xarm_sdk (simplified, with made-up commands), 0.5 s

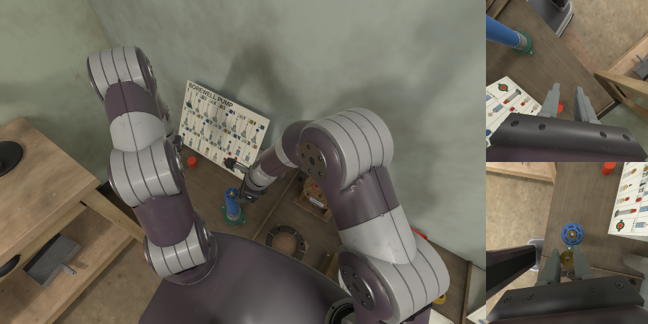R 299 167 251, -6 34 -94, 98 18 1, 27. L 307 437 248, -14 -7 -99, -42 91 0, 29. Base. Head 24 56. Camera 7 32 923, 51 23 -83, 41 -91 0
right.set_servo_cartesian([299.3, 167.4, 251.0, 179.6, -19.9, 100.5])
right.set_gripper_position(241)
left.set_servo_cartesian([307.1, 436.7, 247.6, -179.7, -9.2, -155.0])
left.set_gripper_position(267)
base.move(0.0, 0.0, 0.0)
head.move(24.0, 56.0)

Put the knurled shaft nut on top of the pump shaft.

right.set_servo_cartesian([304.1, 190.8, 249.7, 179.6, -20.0, 100.5])
right.set_gripper_position(205)
base.move(0.0, 0.1, 0.0)
